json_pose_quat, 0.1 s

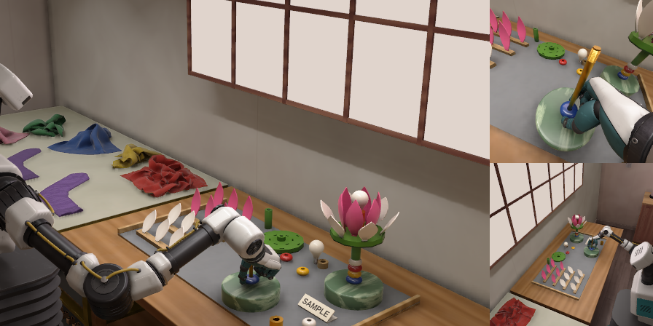R 534 -485 67, -2 41 -91, 100 4 0, 22, tips 15 21 124, 15 70 125, 6 45 63, -10 42 56, -22 42 51. Base. Camera -442 -1709 915, 58 75 -33, 79 -61 1
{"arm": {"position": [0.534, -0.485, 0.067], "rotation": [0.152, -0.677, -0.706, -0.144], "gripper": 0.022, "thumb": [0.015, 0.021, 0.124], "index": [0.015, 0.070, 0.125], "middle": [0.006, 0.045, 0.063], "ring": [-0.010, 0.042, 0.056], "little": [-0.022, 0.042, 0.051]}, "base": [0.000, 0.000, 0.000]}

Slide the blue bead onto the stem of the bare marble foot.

{"arm": {"position": [0.534, -0.485, 0.061], "rotation": [0.151, -0.677, -0.706, -0.144], "gripper": 0.007, "thumb": [0.015, 0.032, 0.122], "index": [0.016, 0.060, 0.123], "middle": [0.006, 0.044, 0.063], "ring": [-0.011, 0.042, 0.056], "little": [-0.021, 0.041, 0.051]}}
